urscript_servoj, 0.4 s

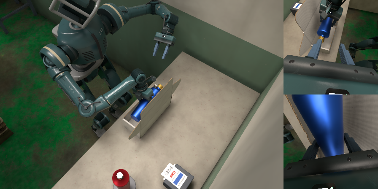R joints 72 14 -72 93 -124 103 -21, 499 -20 961, 28 -6 -96, 96 3 27, 70. L joints 51 71 -33 116 -61 69 -49, 418 203 1114, 19 -77 -60, -98 -12 -16, 50. Torso joints 407. Base. Camera 908 -521 2077, -35 40 -84, 78 63 -2
servoj([1.2594, 0.2369, -1.2527, 1.6158, -2.1650, 1.7893, -0.3720]) # right
rq_move(92) # right
servoj([0.8947, 1.2442, -0.5812, 2.0173, -1.0593, 1.2122, -0.8534]) # left
rq_move(139) # left
set_torso([0.407])
set_base([0.000, 0.000, 0.0000])

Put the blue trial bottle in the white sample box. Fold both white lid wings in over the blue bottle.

servoj([1.2602, 0.2386, -1.2495, 1.6215, -2.1638, 1.7922, -0.3701]) # right
rq_move(124) # right
servoj([0.9003, 1.2557, -0.5976, 1.9737, -1.0262, 1.2396, -0.7230]) # left
set_base([0.000, 0.000, -0.0003])
